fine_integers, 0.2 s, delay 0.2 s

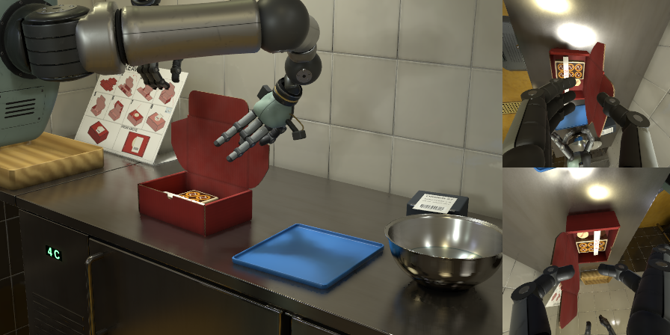R 606 -182 205, 0 57 -82, -100 4 2, 32, tips 0 -26 129, 23 99 132, 0 24 130, -23 100 131. L 606 99 323, 19 -12 -97, 98 -2 20, 32, tips 0 26 145, 23 -24 147, 0 -24 147, -23 -24 147. Base. Camera -647 -1256 632, 73 63 -28, 65 -76 0
60565,-18218,20539,-18368,19203,6007,3209,0,-2568,12945,2303,9886,13246,0,2411,13044,-2303,10027,13130,60649,9889,32343,20925,20319,813,3226,0,2576,14513,2303,-2423,14664,0,-2419,14656,-2303,-2426,14655,0,0,0

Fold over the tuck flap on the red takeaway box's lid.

65928,-22277,24142,-16856,17858,8023,3206,0,-2594,12927,2303,10337,12804,0,2425,13054,-2303,10328,12832,66238,1620,32909,21221,20606,557,3209,0,2549,14505,2303,-2405,14656,0,-2422,14649,-2303,-2407,14647,-1,0,0
